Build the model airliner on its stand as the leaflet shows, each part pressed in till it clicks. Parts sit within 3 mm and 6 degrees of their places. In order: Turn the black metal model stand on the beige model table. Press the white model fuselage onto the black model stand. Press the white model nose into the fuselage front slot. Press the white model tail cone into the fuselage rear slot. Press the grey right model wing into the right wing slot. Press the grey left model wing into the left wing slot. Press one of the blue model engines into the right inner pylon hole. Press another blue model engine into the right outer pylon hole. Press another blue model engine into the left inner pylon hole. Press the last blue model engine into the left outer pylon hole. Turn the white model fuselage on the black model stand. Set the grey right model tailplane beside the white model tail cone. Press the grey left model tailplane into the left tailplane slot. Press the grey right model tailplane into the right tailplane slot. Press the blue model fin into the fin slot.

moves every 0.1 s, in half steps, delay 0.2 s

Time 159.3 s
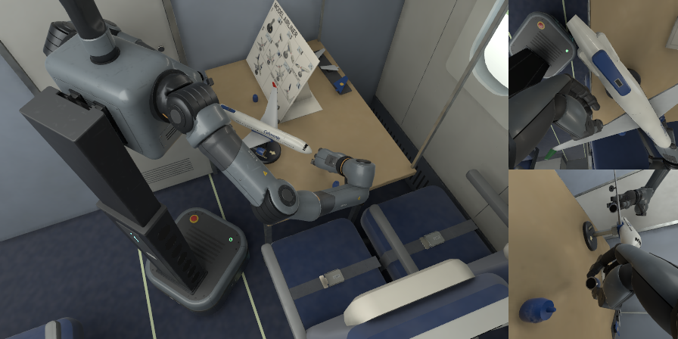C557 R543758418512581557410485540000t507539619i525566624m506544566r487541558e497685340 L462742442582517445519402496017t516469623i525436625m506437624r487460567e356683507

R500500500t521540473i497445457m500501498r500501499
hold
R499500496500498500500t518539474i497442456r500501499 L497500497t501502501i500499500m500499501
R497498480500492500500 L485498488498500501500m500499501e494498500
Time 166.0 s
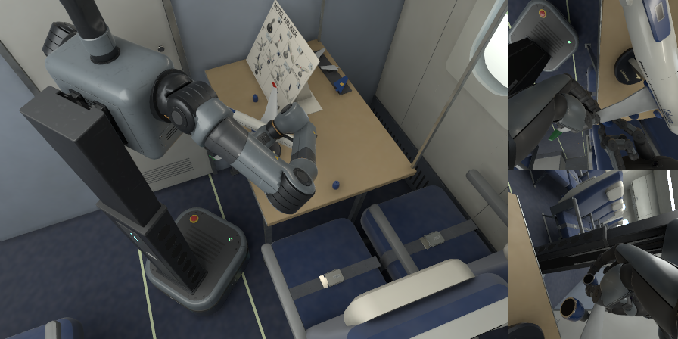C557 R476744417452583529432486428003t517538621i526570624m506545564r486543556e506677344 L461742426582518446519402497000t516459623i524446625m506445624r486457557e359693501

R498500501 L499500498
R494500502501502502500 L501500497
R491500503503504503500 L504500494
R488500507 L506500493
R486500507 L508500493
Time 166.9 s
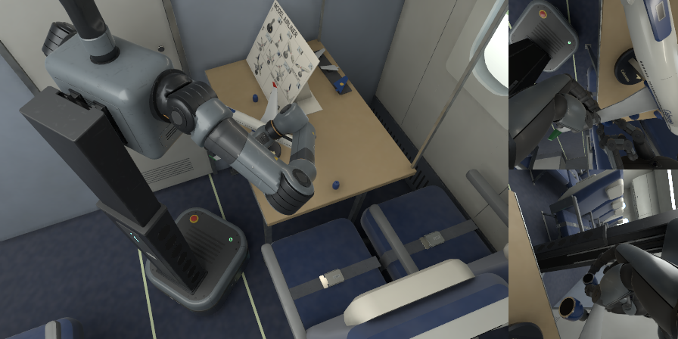C557 R475744417453583530431486429002t518539621i526571624m506545564r486543556e506677344 L461742426582518446520402497000t516459623i524446625m506445624r486457556e359693501

hold
R484498510 L515498488
R489498506 L511498490
R492498503 L506498493
R498498501 L502500495
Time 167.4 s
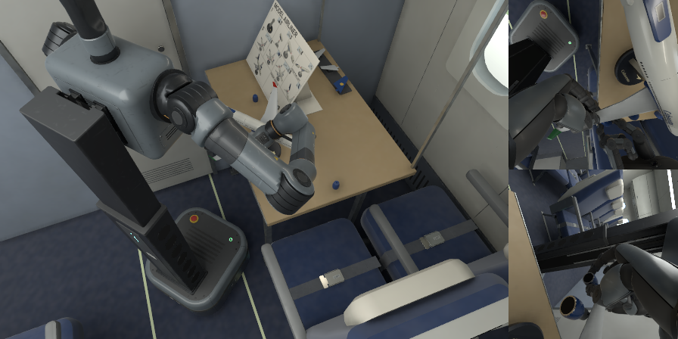C557 R475744417452583529431486429002t517539620i526571624m506545564r486543556e506677344 L461742426582518446520402497000t515458623i524446625m506445624r486457556e359693501

R501498497 L499500498
R501498497 L497500499
R501498497 L496500499
hold
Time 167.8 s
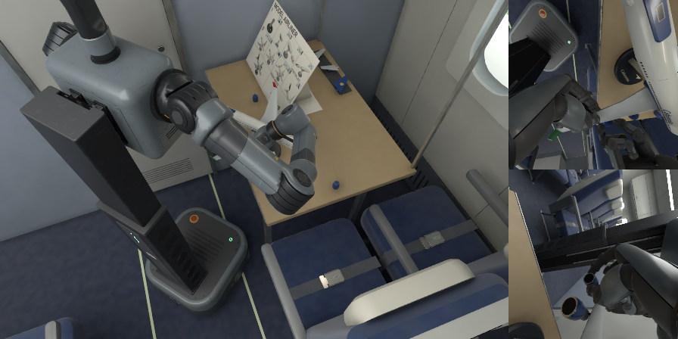C557 R476744417452582530431485429002t515540620i526571624m506545564r486543556e506677344 L461742426582517446519402497000t515458623i524446625m506445624r486457556e359693501

hold
Rt505523489i497466488 Lt505470485i499517492m500515492
Rt501500500i500499500 Lt500499500i500501500m500501500
Rt500499500i500501500 Lt500501500i500499500m500499500
Rt500500499i500503499 Lt499501500i500499500m500499500
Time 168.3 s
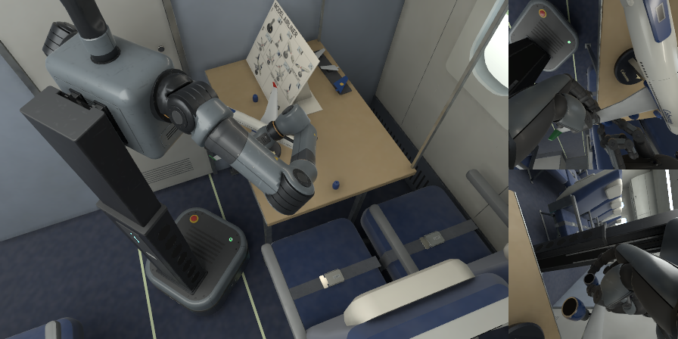C557 R476744417451582530431485429003t515538621i526571625m506545564r486543556e506677343 L461742426582517446519402497000t516459623i524445626m506444625r486457556e359693501

Rt500500499i500502500 Lt499501499i500498499m500498499
R499500498t500499499i500502500 Lt499501499i500498499m500498499
Lt500508499i501491499m500492499r500502504
Lt501510500i501493500m500493500r500503506
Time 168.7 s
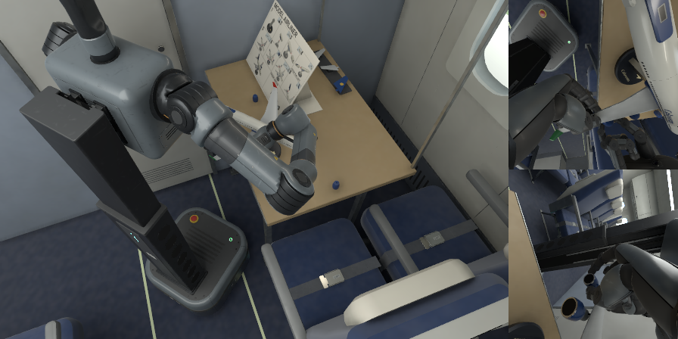C557 R476744417452582531431486429007t515536620i526575624m506545564r486543556e506677343 L461742426582517446519402497004t515463623i524442625m506441624r486457556e358693501

Ri500498500 Lt502507501i500495500m500496501r500502507
Ri500497500 Lm500500501r500501506
R506492498i500495500 L492500507t501499500i500501500r500500505
R514476493i499496500e501486491 L475500518
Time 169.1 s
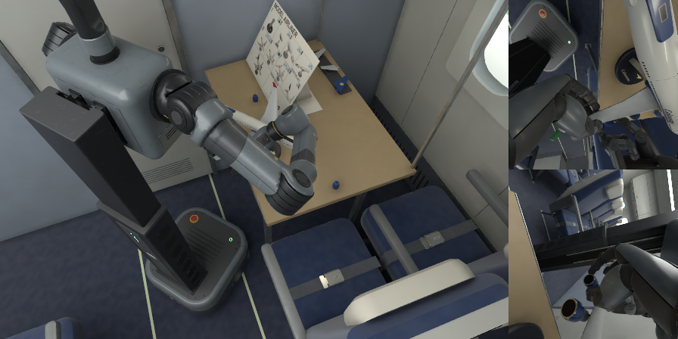C557 R476744417452582531431486429007t515535620i526573624m506545564r486543556e506677343 L461742426582517446519402497018t516471624i525436625m506436625r487460564e358693501

R521464488i499496499 L462500525t500499500
R525458487 L460498523
R522452490t501490502i500501500m500499505r500499504 L470500517
R517446494500498500500t501487503i500502501m500500506r500498506 L488500509e491486510
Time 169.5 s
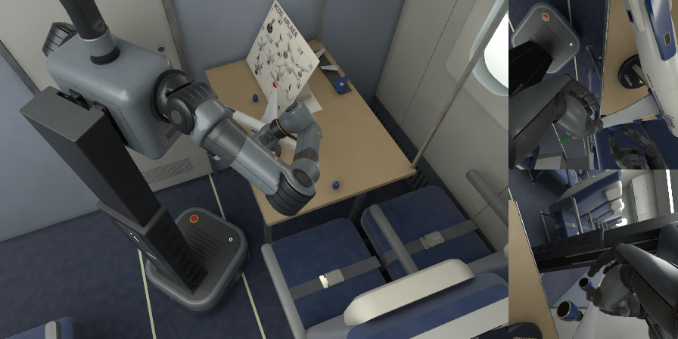C557 R480737415452582531431486429005t515535620i526569624m506545564r486543556e506671341 L454741430582518446519402497016t517469624i525437625m506437625r487460566e351689503

R515436505501494497500t501487503i500503501m500500506r500498508
R511422519502492495500m500500506 L502500499
R511416541504488494500t501496501m500500505r500500504
R506420564504480492500m500500504e545486560
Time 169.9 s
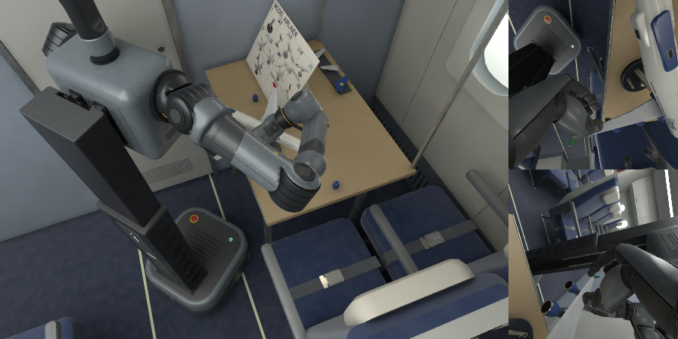C557 R484723416453583530433488427019t516522623i526572625m506544571r487540564e509664341 L453742431582517446519402497016t517469624i525437625m506437625r487460566e350687504

R504438581505474490500r500500502e554500589
R505458590505472485500
R503474595506468483500
R499486603510464479500e532530635
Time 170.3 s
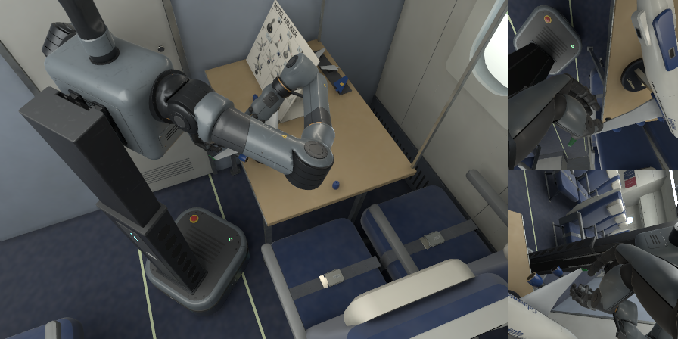C557 R485709431455586525446496416021t517520624i526572625m506544574r487540567e519665358 L452742431582517446519402497016t517469624i525437625m506437625r487460566e350687504

R495496608512460474500e529500643
R493506609512460468500e521476639
R492514605513460465500e510462633
R492522599515458465500e500452623
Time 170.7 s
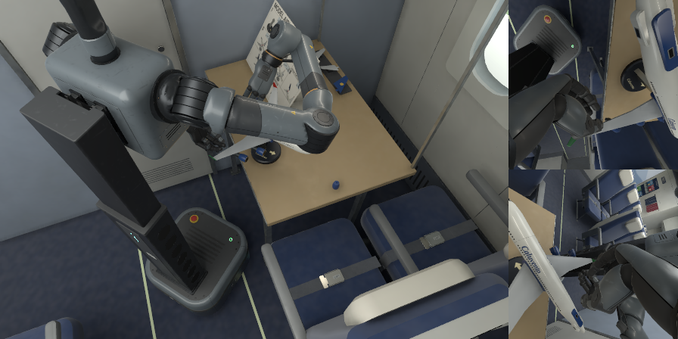C557 R484709453465592518473509404021t517520624i526572625m506544574r487540567e524667387 L452742431582517446519402497016t517469624i525437625m506437625r487460566e350687504

R493530592517460464500e492446612
R492536584518462462500e483448600
R493540579518462462500e475462590
R491544576518464462500
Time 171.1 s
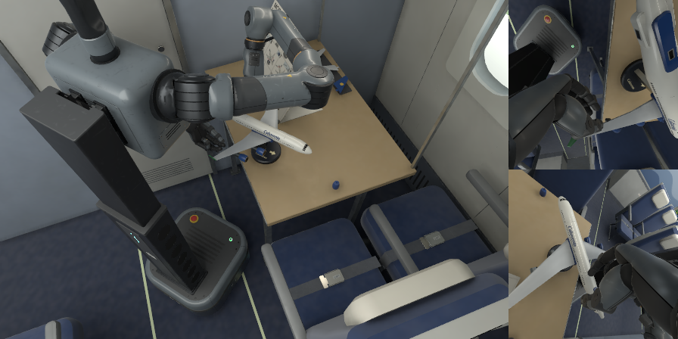C557 R483716476487597521511523403021t517520624i526572625m506544574r487540567e523656413 L452742431582517446519402497016t517469624i525437625m506437625r487460566e350687504

R491548569520464461500
R492554565522464460500
R492560560522466460500
R491568557522466462500
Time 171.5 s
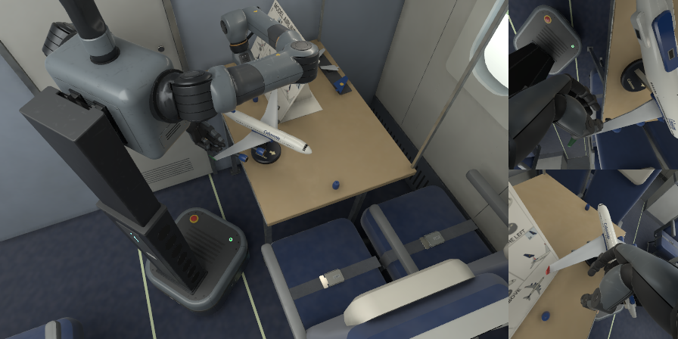C557 R483726490506595532540527412021t517520624i526572625m506544574r487540567e515655428 L452742431582517446519402497016t517469624i525437625m506437625r487460566e350687504

R491572550522468462500
R492580541520468461500
R493584534520470463500
R496582525519474470500
